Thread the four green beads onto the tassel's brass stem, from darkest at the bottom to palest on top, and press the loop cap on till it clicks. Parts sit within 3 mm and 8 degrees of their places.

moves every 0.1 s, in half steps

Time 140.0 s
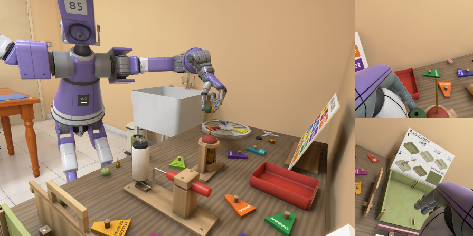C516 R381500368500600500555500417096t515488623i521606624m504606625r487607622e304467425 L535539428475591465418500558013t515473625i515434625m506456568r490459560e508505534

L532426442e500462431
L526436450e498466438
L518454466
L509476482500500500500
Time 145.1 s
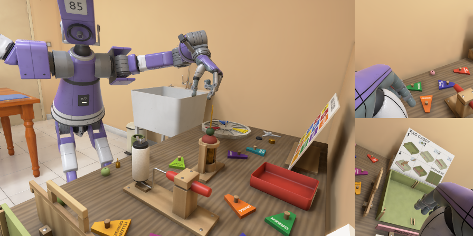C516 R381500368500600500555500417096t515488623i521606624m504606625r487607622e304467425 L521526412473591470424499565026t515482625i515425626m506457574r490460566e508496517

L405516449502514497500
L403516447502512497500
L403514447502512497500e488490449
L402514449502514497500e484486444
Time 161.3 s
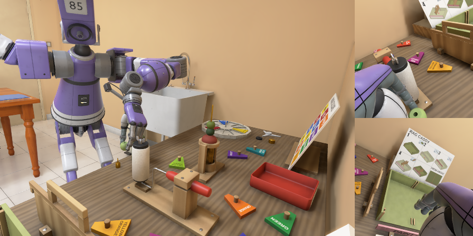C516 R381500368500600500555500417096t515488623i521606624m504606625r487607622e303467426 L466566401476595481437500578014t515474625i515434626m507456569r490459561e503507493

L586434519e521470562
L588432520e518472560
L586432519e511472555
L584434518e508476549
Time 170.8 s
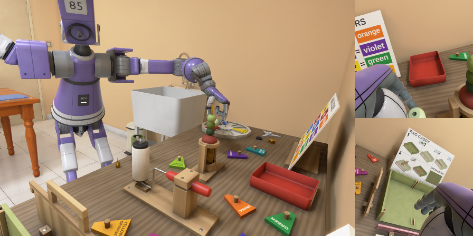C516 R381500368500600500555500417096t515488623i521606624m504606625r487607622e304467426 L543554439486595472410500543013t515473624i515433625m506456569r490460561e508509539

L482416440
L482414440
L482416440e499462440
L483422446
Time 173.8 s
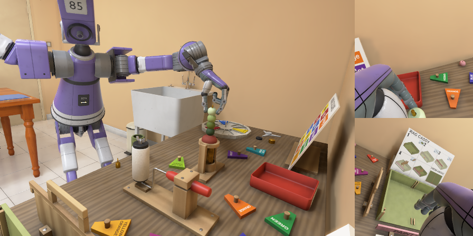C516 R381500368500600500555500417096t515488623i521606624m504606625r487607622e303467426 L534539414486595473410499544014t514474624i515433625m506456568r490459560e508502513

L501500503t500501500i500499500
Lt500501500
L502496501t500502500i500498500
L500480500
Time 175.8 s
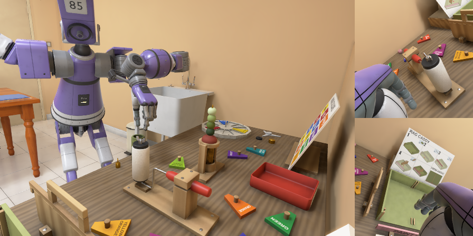C516 R381500368500600500555500417096t515488623i521606624m504606625r487607622e304467426 L472556415496600495435501576019t515477624i515430626m506456574r490460566e504502496

L415560498507518493500
L432570498506514494500
L453574498
L473562497502502501500e488530475
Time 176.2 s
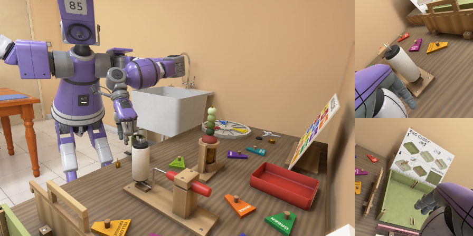C516 R381500368500600500555500417096t515488623i521606624m504606625r487607622e304467426 L458570414500600500443501582019t515477624i515430626m506456574r490460566e499508485

L487542498e491516484
L497520498e498510496
Le500506500
hold
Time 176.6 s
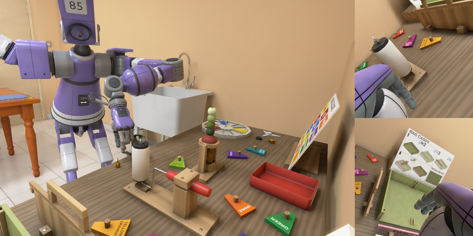C516 R381500368500600500555500417096t515488623i521606624m504606625r487607622e304467426 L456576414500600500443500582019t515477624i515430626m506456574r490460566e498511483

hold
L497512501
L493524500
L491540499
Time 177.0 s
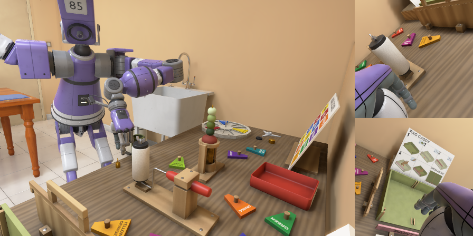C516 R381500368500600500555500417096t515488623i521606624m504606625r487607622e304467426 L456579414499600500443500582019t515477624i515430626m506456574r490460566e498512482

L491546499
L491550499e492528490
L494544498e491522489
L495536497
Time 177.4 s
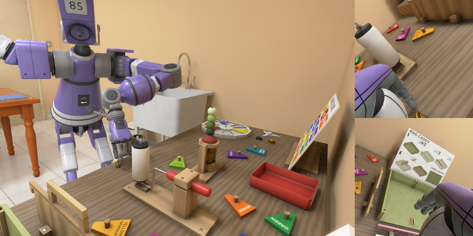C516 R381500368500600500555500417096t515488623i521606624m504606625r487607622e304467426 L454588414499600500443500582019t515477624i515430626m506456574r490460566e496518480

L498526499
hold
L498502499
L498500499
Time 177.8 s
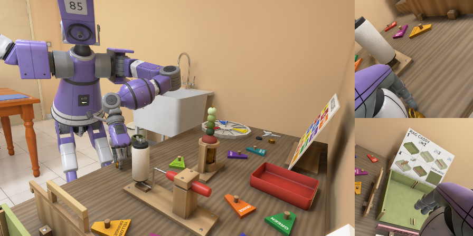C516 R381500368500600500555500417096t515488623i521606624m504606625r487607622e304467426 L454591413500600500443500582019t515477624i515430626m506456574r490460566e496520480

hold
Lt500497500i500503500
Lt500495500i500505500
Lt500495500i500505500
Lt500495500i500506500
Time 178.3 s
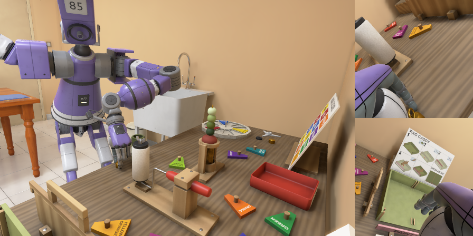C516 R381500368500600500555500417096t515488623i521606624m504606625r487607622e304467426 L453591413500600500443500582013t515473624i515434626m506456574r490460566e496520480

Lt500496500i500506500
Lt500496500i500506500
Lt500496500i500506500
Lt500496500
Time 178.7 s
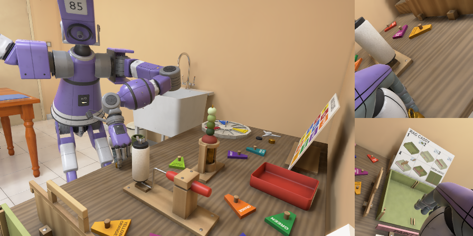C516 R381500368500600500555500417096t515488623i521606624m504606625r487607622e304467426 L453591413500600500443500582006t515469625i515439626m506456574r490460566e496520480

Lt500497499i501505498
Lt500495498i501507497m500500497r500500498
L503498499r500500497
L509484494t501491498i501507499m500500497
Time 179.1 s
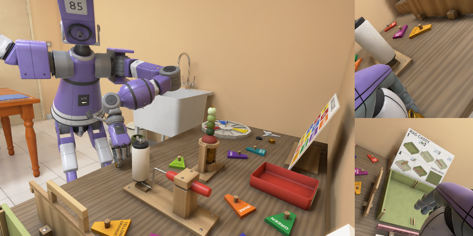C516 R381500368500600500555500417096t515488623i521606624m504606625r487607622e304467426 L454591413500600500443500582005t515469624i516442625m506456572r490460564e496520480

L519464486t501492498i501506499m500500497r500500497
L535444473m500500497r500500497
L553430463500498500500e509450511
L566422462i501508498m500500497r500499498
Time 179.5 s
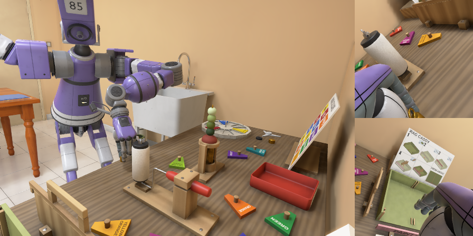C516 R381500368500600500555500417096t515488623i521606624m504606625r487607622e304467426 L461581408500600500442500582004t515468624i516441626m506456569r490460560e498513482

L572416468500498500500
L576418483500498500500
L580418498
L584420510498498499500e522458553
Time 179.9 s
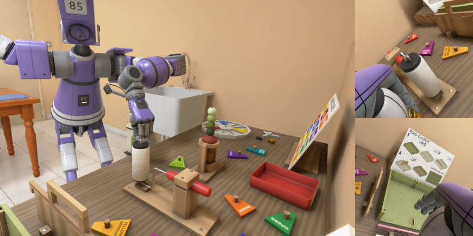C516 R381500368500600500555500417096t515488623i521606624m504606625r487607622e304467426 L476564405500600500441500581005t515468624i516441626m506456567r490459559e501505489

L587422514500496500500
L587422517
L584426518501498498500
L587422517
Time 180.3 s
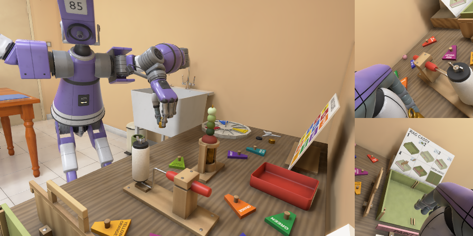C516 R381500368500600500555500417096t515488623i521606624m504606625r487607622e303467426 L494547408500600500440500580005t515468624i516441626m506456567r490459559e505498500

L584424518500498500500
L584422518500496500500e502472530
L585426516
L590430517
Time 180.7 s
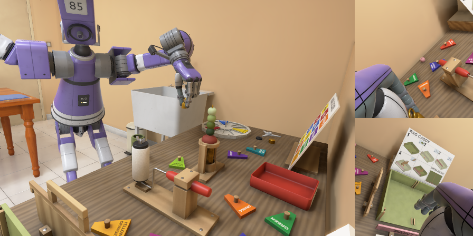C516 R381500368500600500555500417096t515488623i521606624m504606625r487607622e304467426 L513531412500600500438500579005t515468624i516441626m506456567r490459559e505493506

L593446519500498500500
L598472519
L598494519500496500500
L572510514e501504506
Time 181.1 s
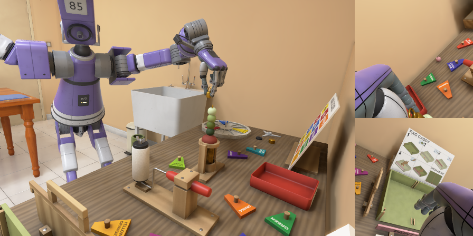C516 R381500368500600500555500417096t515488623i521606624m504606625r487607622e304467426 L533524416499600500437499578005t515468624i516441626m506456567r490459559e506493507

L547512509
L523508506499500497500
hold
hold
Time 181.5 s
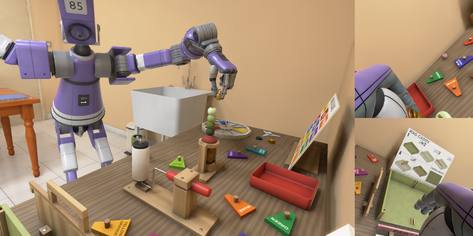C516 R381500368500600500555500417096t515488623i521606624m504606625r487607622e303467426 L539526418500600500437500578005t515468624i516441626m506456567r490459559e506494508

hold
hold
L489504491498500499500
L479508484496498499500
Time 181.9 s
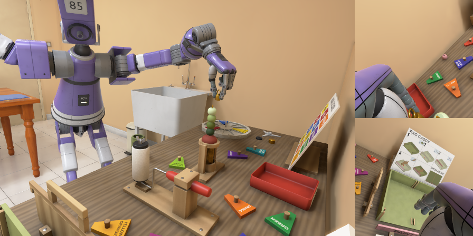C516 R381500369500600500555500417096t515488623i521606624m504606625r487607622e304467426 L538527416500600499437501578005t515468624i516441626m506456567r490459559e506494508

L474512481496500499500
L478516483496500499500
L488518489
L495516497
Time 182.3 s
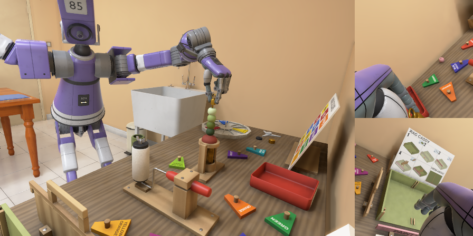C516 R381500368500600500555500417096t515488623i521606624m504606625r487607622e304467426 L534530413501600497437503577005t515468624i516441626m506456567r490459559e506495507

L500516500
L500514500
L500508500
hold
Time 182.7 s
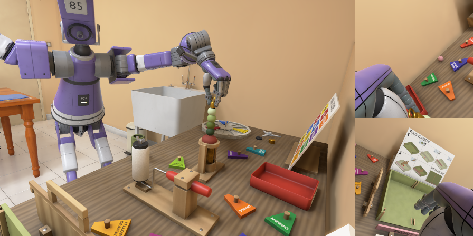C516 R381500368500600500555500417096t515488623i521606624m504606625r487607622e304467426 L534532413501600497437503577005t515468624i516441626m506456567r490459559e506496508

hold
L502502501t501497500i501504499
Lt500501500i500501500
Li500499500
L500498500t500501500i500498500
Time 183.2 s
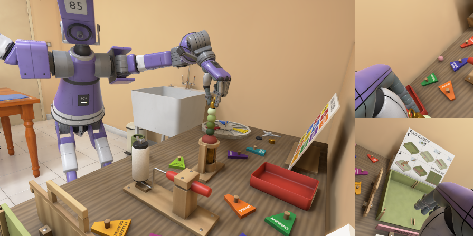C516 R381500368500600500555500417096t515488623i521606624m504606625r487607622e304467426 L534532413501600497437503577007t515470625i516440626m506456567r490459559e507496508

L500482500t500502500i500497500
L497462501t500503500i499497500
L493452507t500508500i499490499m500500502r500501503
L486456514m500501505r500501505
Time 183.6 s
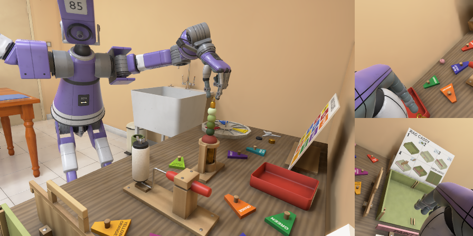C516 R381500368500600500555500417096t515488623i521606624m504606625r487607622e304467426 L533525414501600496437503577015t515475625i515434626m506456568r490459561e506494508

L481478521t500504500r500501505
L480500523i500498500m500501504e504496527
L489512517t500499500m500500502r500500502e503498521
L496516507m500500502
